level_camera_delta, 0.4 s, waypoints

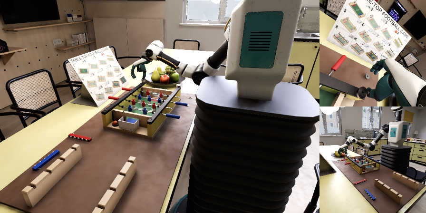R -128 415 1241, -5 100 3, -88 -5 47, 48, tips 12 19 124, 24 82 126, 7 82 125, -10 40 66, -21 40 59. Base. Camera 1286, 0 45 90, 100 0 0

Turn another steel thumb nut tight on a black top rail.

R508500481500500500512t504488501r500500500l500500500 B500500500
